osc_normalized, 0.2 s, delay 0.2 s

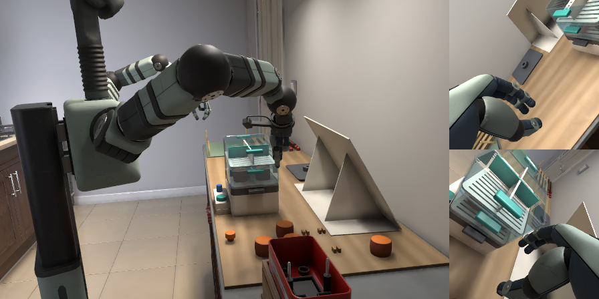R 475 -238 209, 1 2 -100, 58 82 2, 55, tips 12 5 105, 20 73 106, 5 73 105, -8 34 55. L 469 299 274, 0 0 -100, -87 49 0, 15, tips 12 -26 104, 20 -53 105, 5 -53 105, -8 -33 55. Base. Camera -41 -995 462, 41 88 -23, 90 -44 -6

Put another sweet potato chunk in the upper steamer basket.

[-0.030, -0.114, -0.255, -0.011, 0.002, -0.051, -0.38, 0.000, 0.000, 0.000, 0.000, 0.000, 0.000, 0.000, 0.000, 0.000, 0.000, 0.000, 0.000, 0.000, 0.000, 0.000, 0.000, 0.000, 0.000, 0.62, 0.000, 0.000, 0.000, 0.000, 0.000, 0.000, 0.000, 0.000, 0.000, 0.000, 0.000, 0.000, 0.000, 0.000, 0.000]
